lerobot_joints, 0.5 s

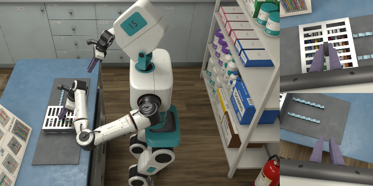R joints 90 76 -70 139 -98 87 54, 405 -261 149, 46 7 -88, 16 -99 0, 18. L joints 74 21 -74 106 -132 97 77, 534 50 69, 51 0 -86, 2 -100 2, 13. Torso joints 355. Base. Camera 114 1128 1299, -1 -72 -70, -100 0 2
{"right_j1.pos": 89.9, "right_j2.pos": 75.5, "right_j3.pos": -70.2, "right_j4.pos": 139.0, "right_j5.pos": -97.8, "right_j6.pos": 86.6, "right_j7.pos": 54.2, "right_grip.pos": 14, "left_j1.pos": 74.3, "left_j2.pos": 21.3, "left_j3.pos": -73.6, "left_j4.pos": 105.6, "left_j5.pos": -131.9, "left_j6.pos": 97.1, "left_j7.pos": 76.6, "left_grip.pos": 10, "t1.pos": 355.0, "forward.pos": 0.0, "left.pos": 0.0, "turn_left.pos": 0.0}

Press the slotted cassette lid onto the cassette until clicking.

{"right_j1.pos": 89.9, "right_j2.pos": 75.5, "right_j3.pos": -70.2, "right_j4.pos": 139.1, "right_j5.pos": -97.8, "right_j6.pos": 86.5, "right_j7.pos": 54.1, "right_grip.pos": 14, "left_j1.pos": 74.4, "left_j2.pos": 20.7, "left_j3.pos": -74.1, "left_j4.pos": 104.8, "left_j5.pos": -132.0, "left_j6.pos": 97.6, "left_j7.pos": 76.4, "left_grip.pos": 0, "t1.pos": 355.1, "forward.pos": 0.0, "left.pos": 0.0, "turn_left.pos": 0.0}
